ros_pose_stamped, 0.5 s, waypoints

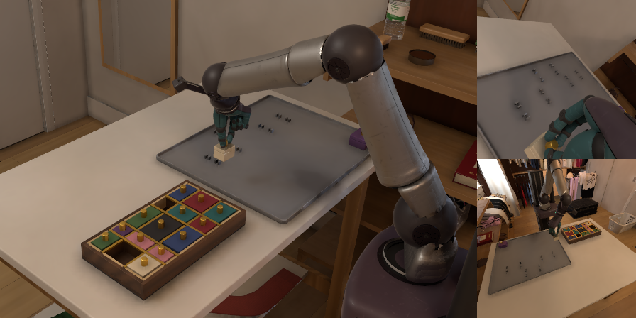R 575 -134 129, 0 0 -100, 23 -97 0, 6, tips 15 36 124, 24 57 125, 6 58 125, -9 41 60, -21 41 54. Base. Camera -55 990 880, 39 -75 -53, -87 -50 6
pose: {position: {x: 0.5753, y: -0.1344, z: 0.1287}, orientation: {x: 0.993, y: 0.118, z: 0.002, w: 0.000}}
gripper: {position: 0.0063}
thumb: {thumb_x: 0.0149, thumb_y: 0.0361, thumb_z: 0.1243}
index: {index_x: 0.0243, index_y: 0.0565, index_z: 0.1254}
middle: {middle_x: 0.0058, middle_y: 0.0583, middle_z: 0.1248}
ring: {ring_x: -0.0094, ring_y: 0.0408, ring_z: 0.0596}
little: {little_x: -0.0211, little_y: 0.0406, little_z: 0.0541}
base: {forward: 0.0000, left: 0.0000, turn_left: 0.000}

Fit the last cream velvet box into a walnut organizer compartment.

pose: {position: {x: 0.6030, y: 0.0472, z: 0.1195}, orientation: {x: 0.993, y: 0.119, z: 0.000, w: -0.002}}
gripper: {position: 0.0000}
thumb: {thumb_x: 0.0159, thumb_y: 0.0432, thumb_z: 0.1223}
index: {index_x: 0.0234, index_y: 0.0528, index_z: 0.1242}
middle: {middle_x: 0.0057, middle_y: 0.0562, middle_z: 0.1239}
ring: {ring_x: -0.0095, ring_y: 0.0410, ring_z: 0.0595}
little: {little_x: -0.0208, little_y: 0.0406, little_z: 0.0539}
base: {forward: 0.0001, left: 0.0000, turn_left: 0.000}
